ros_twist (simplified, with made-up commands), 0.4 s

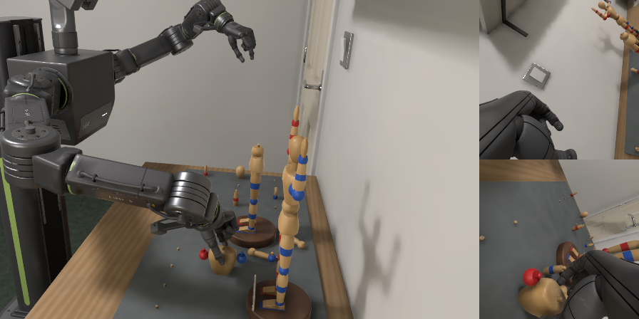R 578 -398 61, 37 2 -93, -6 100 0, 29, tips 13 11 104, 12 69 106, 6 37 62, -8 34 55, -18 33 50. L 542 166 371, 42 1 -91, -72 61 -33, 17, tips 13 -19 104, 12 -60 105, 6 -37 62, -8 -33 55, -18 -33 50. Base. Camera 672 -1070 538, -10 92 -38, 99 13 6

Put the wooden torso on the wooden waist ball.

right_twist: {linear: {x: -0.001, y: 0.000, z: -0.002}, angular: {x: 0.00, y: 0.00, z: 0.00}}
right_gripper: {position: 0.021}
right_thumb: {thumb_x: -0.001, thumb_y: 0.012, thumb_z: 0.000}
right_index: {index_x: 0.000, index_y: -0.015, index_z: 0.000}
right_middle: {middle_x: 0.000, middle_y: 0.000, middle_z: 0.000}
right_ring: {ring_x: 0.000, ring_y: 0.000, ring_z: 0.000}
right_little: {little_x: 0.000, little_y: 0.000, little_z: 0.000}
left_twist: {linear: {x: 0.000, y: 0.000, z: 0.000}, angular: {x: 0.00, y: 0.00, z: 0.00}}
left_gripper: {position: 0.017}
left_thumb: {thumb_x: 0.000, thumb_y: 0.000, thumb_z: 0.000}
left_index: {index_x: 0.000, index_y: 0.000, index_z: 0.000}
left_middle: {middle_x: 0.000, middle_y: 0.000, middle_z: 0.000}
left_ring: {ring_x: 0.000, ring_y: 0.000, ring_z: 0.000}
left_little: {little_x: 0.000, little_y: 0.000, little_z: 0.000}
cmd_vel: {linear: {x: 0.000, y: 0.000}, angular: {z: 0.000}}
